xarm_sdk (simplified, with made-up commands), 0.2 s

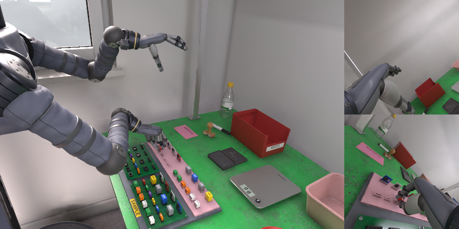R 539 -17 794, 24 -27 -93, 91 -28 31, 0, tips 10 43 122, 24 54 126, 7 59 127, -10 43 56, -22 42 51. L 587 -26 1191, 64 -18 -74, -72 20 -67, 96, tips 15 12 123, 21 -106 124, 4 -106 125, -13 -107 122, -28 -104 102. Base. Camera 164 -823 1421, 42 78 -46, 89 -46 3
right.set_servo_cartesian([539.1, -16.8, 794.2, 161.6, 10.3, 69.4])
right.set_gripper_position(0)
right.move_thumb(10.0, 42.5, 122.2)
right.move_index(24.3, 54.0, 126.1)
right.move_middle(7.2, 59.1, 127.1)
right.move_ring(-10.0, 43.1, 55.9)
right.move_little(-21.7, 41.9, 51.1)
left.set_servo_cartesian([587.2, -26.3, 1191.2, -138.0, -0.1, -105.9])
left.set_gripper_position(850)
left.move_thumb(15.0, 12.0, 123.1)
left.move_index(21.1, -105.7, 124.2)
left.move_middle(4.0, -106.2, 125.3)
left.move_ring(-12.6, -106.9, 121.5)
left.move_little(-28.2, -104.4, 102.2)
base.move(0.0, 0.0, 0.0)

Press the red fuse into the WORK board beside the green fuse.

right.set_servo_cartesian([538.5, -15.4, 794.2, 159.7, 10.2, 69.6])
right.move_thumb(14.4, 52.1, 118.9)
right.move_index(22.6, 47.6, 123.8)
right.move_middle(6.2, 50.2, 123.1)
right.move_ring(-10.1, 43.2, 55.7)
right.move_little(-21.9, 41.8, 51.5)
left.set_servo_cartesian([587.0, -26.3, 1191.5, -138.0, -0.1, -105.9])
